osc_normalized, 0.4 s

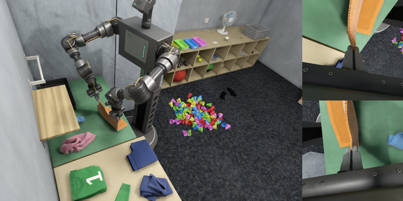R 393 -114 944, -15 18 -97, 99 -5 -16, 3. L 404 137 931, -17 1 -99, -98 6 17, 3. Base. Camera 1062 803 2058, -61 -39 -69, -64 75 15

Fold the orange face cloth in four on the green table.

[0.292, -0.021, -0.193, -0.007, -0.085, -0.007, 1.00, 0.295, -0.020, -0.193, -0.006, -0.084, -0.002, 1.00, 0.000, 0.000, 0.000]
